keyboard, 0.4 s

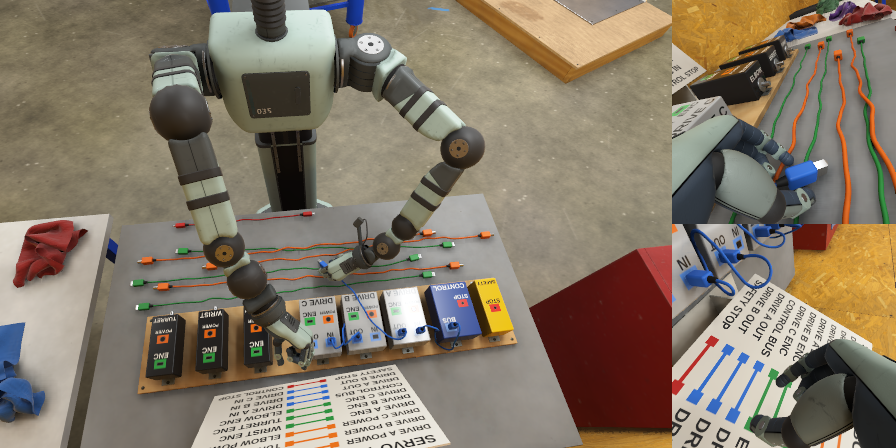R -55 746 104, -10 75 -65, 99 0 -15, 21, tips 13 16 104, 13 62 105, 5 36 62, -8 34 56. L 11 937 389, -41 86 31, 73 10 68, 16, tips 13 -19 104, 13 -59 105, 6 -37 63, -8 -34 55. Base. Camera 1778, 4 87 49, 100 -4 0

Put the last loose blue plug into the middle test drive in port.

R> x1 L> x7 thumb 0 -4 0 index 0 5 0
